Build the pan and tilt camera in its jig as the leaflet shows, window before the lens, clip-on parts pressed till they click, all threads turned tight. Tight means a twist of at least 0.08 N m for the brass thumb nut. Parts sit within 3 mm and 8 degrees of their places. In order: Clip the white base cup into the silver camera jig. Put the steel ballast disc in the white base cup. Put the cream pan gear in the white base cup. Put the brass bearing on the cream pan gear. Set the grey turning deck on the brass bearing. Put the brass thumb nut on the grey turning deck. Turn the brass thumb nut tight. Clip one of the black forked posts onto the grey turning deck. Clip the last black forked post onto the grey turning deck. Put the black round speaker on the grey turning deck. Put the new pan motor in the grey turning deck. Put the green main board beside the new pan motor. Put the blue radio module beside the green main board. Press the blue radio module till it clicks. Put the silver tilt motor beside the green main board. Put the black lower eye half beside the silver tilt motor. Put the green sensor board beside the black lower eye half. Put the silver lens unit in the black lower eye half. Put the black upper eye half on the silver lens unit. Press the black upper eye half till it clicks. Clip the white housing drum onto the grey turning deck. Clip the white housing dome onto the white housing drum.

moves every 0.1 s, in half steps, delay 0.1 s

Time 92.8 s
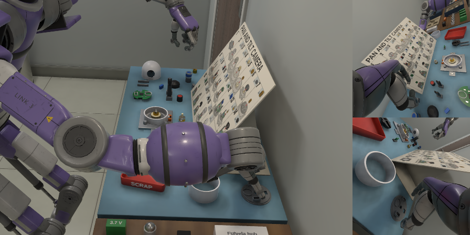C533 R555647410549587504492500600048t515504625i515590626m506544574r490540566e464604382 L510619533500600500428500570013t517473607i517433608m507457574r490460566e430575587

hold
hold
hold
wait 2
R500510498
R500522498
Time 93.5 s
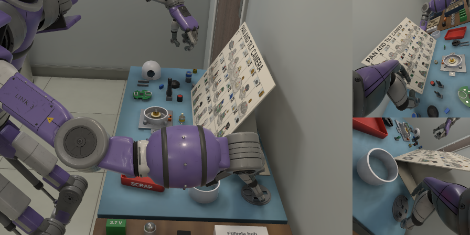C533 R555649410550586504492500600048t515504625i515590626m506544574r490540566e464605382 L510619533500600500428500570013t517473607i517433608m507457574r490460566e430575587

R500524500498500500500
R500518500
R500512500
R500510500
hold
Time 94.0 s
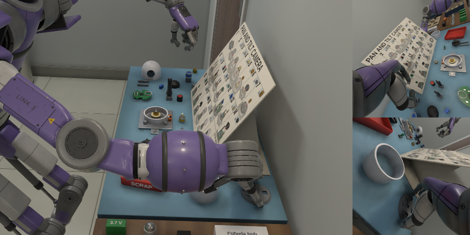C533 R555654409550587503493501600048t515504625i515590626m506544574r490540566e464606384 L510619533500600500428500570013t517473607i517433608m507457574r490460566e430575587

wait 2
Rt500504500i500496500
hold
Rt500504500i500496500
Rt500504500i500496500
Rt500504500i500496500
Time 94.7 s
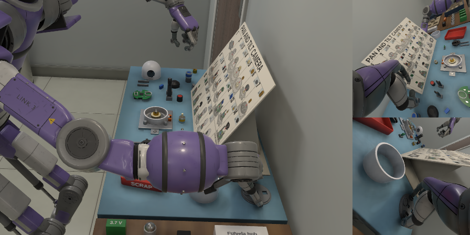C533 R555654409550586503492501600042t515508625i515585626m506544574r490540566e464606384 L510619533500600500428500570013t517473607i517433608m507457574r490460566e430575587

Ri500496500
Rt500503500i500495500
Rt500499500i499500500
Rt500507500i500493500m500500499
Rt500508499m500500497r500500498
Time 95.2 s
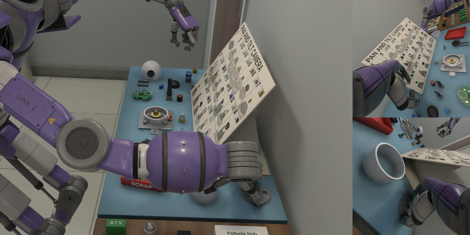C533 R555654409550586503492501600038t515510625i515582626m506544574r490540566e464606384 L510619533500600500428500570013t517473607i517433608m507457574r490460566e430575587

Rt500510499i501491499r500500497
Rt500511499i501489499m500500497
Rt500512499i501488498m500500497r500500497
Rt501514499i502486498m500500497
Rt501515498i502485498m500500497r500501497
R500494500t501517498i502485498m500500497
R500482500t501518498i501484498m500500497r500501498
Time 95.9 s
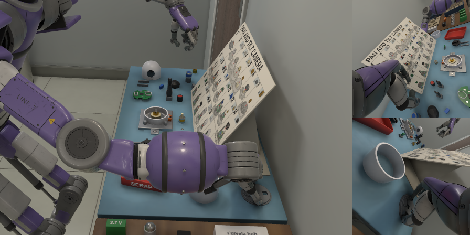C533 R555654409550586503493501600035t515512624i515580625m507544568r490541561e464606384 L510619533500600500428500570013t517473607i517433608m507457574r490460566e430575587

R494462500t501519497i501482497m500501498r499501498
R484442500e484488464
R460442497500502502500t501521497i502480497m500501498r500501498e467498444
R430456497e443516427
R404480499e423530423
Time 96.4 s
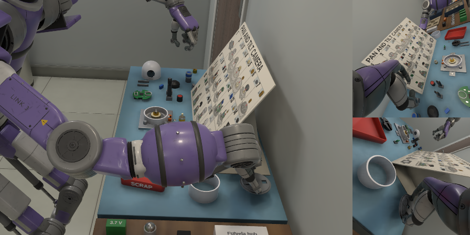C533 R552644409550586503493501600035t515513624i515580625m506545565r490542557e460605376 L510619534500600500428500570013t517473607i517433608m507457574r490460566e430575587

R392492499502500500500t501521497i502479497m500500499r500501499e413528425
R392498501
R392502499
R396500503502502502500
R394502509
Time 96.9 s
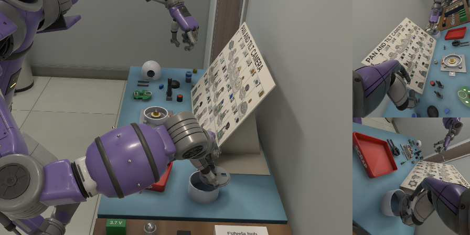C533 R526641409550586502494501600035t515513624i514580625m507545563r490544556e439611358 L510619533500600500428500570013t517473607i517433608m507457574r490460566e430575587

R412500533
R439502565
R465502592
R473500604
R475498606500502500500
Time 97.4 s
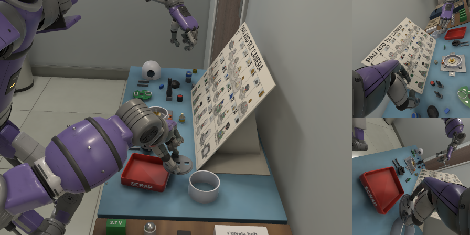C533 R506641423550587502495500600035t515513624i514580625m507545563r490544556e430614355 L510619534500600500428500570013t517473607i517433608m507457574r490460566e430575587

R473498604
R475498602
R475500604
R475500604502500500500
R473500604
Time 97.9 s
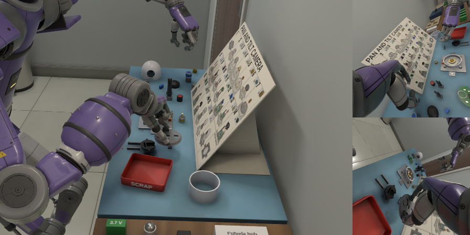C533 R499641450550587501496500600035t515513624i514580625m507545563r490544556e441623370 L510619533500600500428500570013t517473607i517433608m507457574r490460566e430575587

R473498600500502500500
R473500604
R477500594
R479500582
R485502560
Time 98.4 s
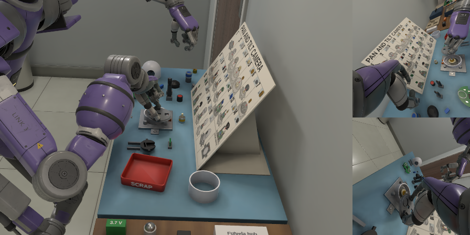C533 R493641474550587501497500600035t515513624i514580625m507545563r490544556e449628387 L510619533500600500428500570013t517473607i517433608m507457574r490460566e430575587

R487504544502500500500
R494508524
R496510512
R500510502
hold
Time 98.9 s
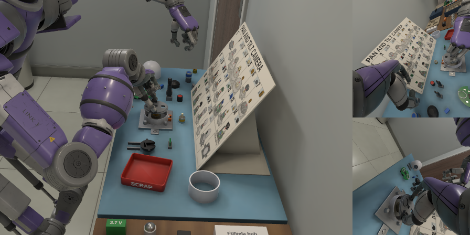C533 R490642484549587501498500600035t515513624i514580625m507545563r490544556e451630395 L510619533500600500428500570013t517473607i517433608m507457574r490460566e430575587

hold
R500500500
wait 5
R500504500500502498500t500521497i503479496
R500508502
R500510502
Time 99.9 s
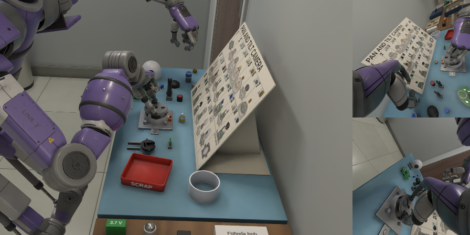C533 R490643484550587501498500600035t514513624i515579625m507545563r490544556e450631395 L510619533500600500428500570013t517473607i517433608m507457574r490460566e430575587

R500510500
R500512498
R500512500
R500512500
R500510500
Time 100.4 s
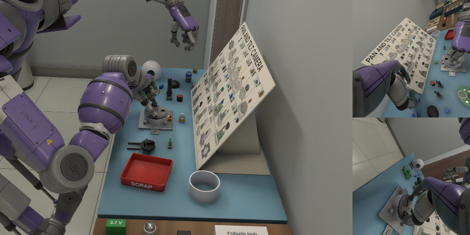C533 R490646484550586501498500600035t514513624i516579625m507545563r490544556e449632395 L510619533500600500428500570013t517473607i517433608m507457574r490460566e430575587

hold
hold
R500502500498500500500t501511499i501489499
R500500500t500501500i501500500
Rt500499500i500501500
R500498500t500499500i500501500
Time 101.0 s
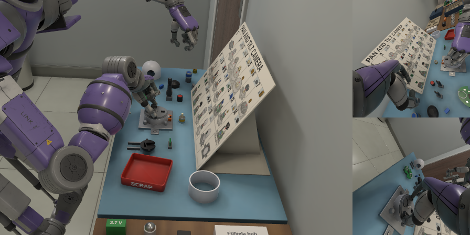C533 R490647484550586501498500600037t514511624i515581625m507545563r490544556e448632395 L510619533500600500428500570013t517473607i517433608m507457574r490460566e430575587

R500492500t500498500i500501500
R500482500t500497500i500502500
R502464494t500494500i500507500m500499504r500498504
R504452484502504502500t501496500m500500506r500497506
R511456450504516508500i500504500m500500506r500497507
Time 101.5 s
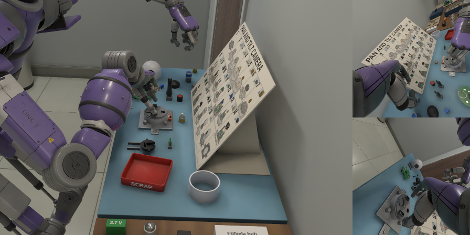C533 R491640483550587501499499600045t514506624i515588625m507544567r490541560e451630395 L510619533500600500428500570013t517473607i517433608m507457574r490460566e430575587

R519470416506528512500m500500506r500499505
R523478396508534514500m500499505r500500504
R523480394510534514500
R523480394508534514500
R523480396508534514500m500500501
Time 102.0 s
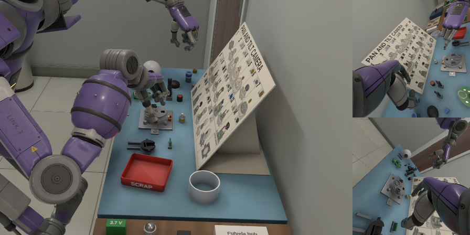C533 R495634460540591496524494597046t515505624i515588625m507544573r490540566e447628383 L510619533500600500428500570013t517473607i517433608m507457574r490460566e430575587

R523480396508534514500
R523480394508536516500
R523480394508536516500
R523480392508536516500
R523480392508534514500
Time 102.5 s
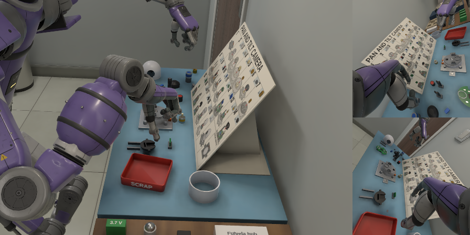C533 R501628431524597493556493582046t515505624i515588625m507544574r490540566e437621365 L510619533500600500428500570013t517473607i517433608m507457574r490460566e430575587

R525480392508534514500
R525480396508534514500
R525478394508534514500
R523480392508534514500
R521480394508534514500
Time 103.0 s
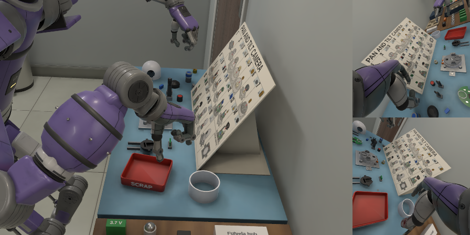C533 R506624406511599495577495564046t515505624i515588625m507544574r490540566e432616357 L510619533500600500428500570013t517473607i517433608m507457574r490460566e430575587

R519482406508530512500
R517486426506524510500
R513490444504518508500
R509494460502514506500
R504496480
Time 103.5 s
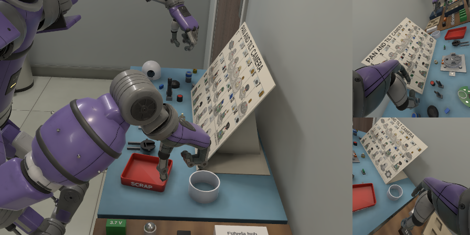C533 R510620385500600500590500544046t515505624i515588625m507544574r490540566e430609352 L510619533500600500428500570013t517473607i517433608m507457574r490460566e430575587

R502498492
hold
hold
B498502500
B491507500
B482515499
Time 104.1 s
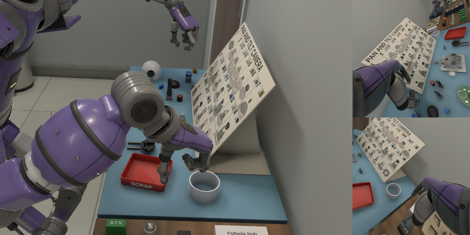C533 R510620384499600500590501543046t515505624i515588625m507544574r490540566e430609352 L510619534500600500428500570013t517473607i517433608m507457574r490460566e430575588

B473523499
B466529498
B462532498
B459534498
B460533498
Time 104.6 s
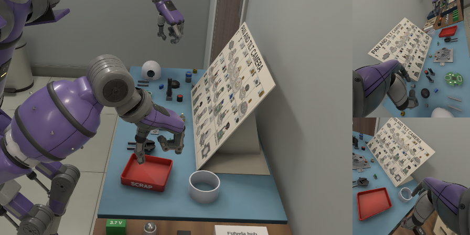C533 R494620402499600500590501543046t515505624i515588625m507544574r490540566e413609370 L495619551500600500429500570013t517473607i517433608m507457574r490460566e415575605

B464530498
B470526499
B477519499
B487511500
hold
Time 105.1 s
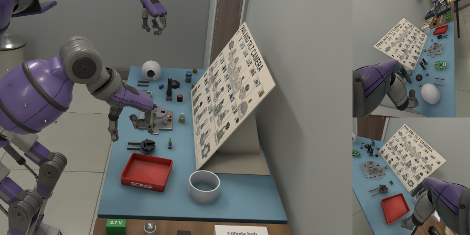C533 R482620415500600499591501542046t515505624i515588625m507544574r490540566e402609383 L483619565500600500429500571013t517473607i517433608m507457574r490460566e404575618

hold
hold
hold
hold
hold
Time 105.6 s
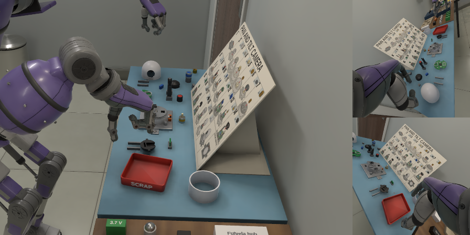C533 R482620415499600500591501542046t515505624i515588625m507544574r490540566e401609384 L483619565500600500429500570013t517473607i517433608m507457574r490460566e403575619

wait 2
Lt500501502i500498504m499500503
Lt501510511i500487513m499497518
Lt500524517i501473517m498479540
Lt499533513i504469510m500455545
Lt498528505i505477502m501444530
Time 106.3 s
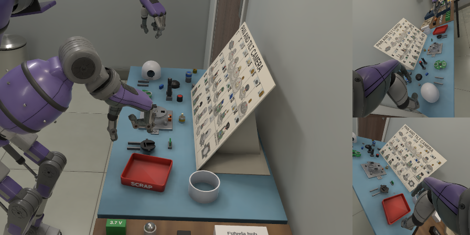C533 R482620415499600500591501542046t515505624i515588625m507544574r490540566e401609384 L483619565500600500429500570046t518490622i517411625m505446606r490460566e403575619

Lt498515499i505489499m502461509
Lt498506498m501479500
Lt499501500
hold
L504502500500498500500t500493501i500506501m500506500
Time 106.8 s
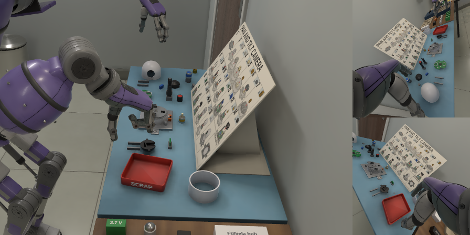C533 R482620416499600500591501542046t515505624i515588625m507544574r490540566e401609384 L483619565500600500429500570096t515512623i523394624m506394625r490460566e403575619

L512508502500494500500t500487501i500512501m500512500
L526516504500490500500t500485501i500514501m500513501
L544528506500484500500t500488500i500511500m500513500
L558538508500476500500t500488500i500511500m500512500
L572548512500470500500t500486500i500510500m500512500
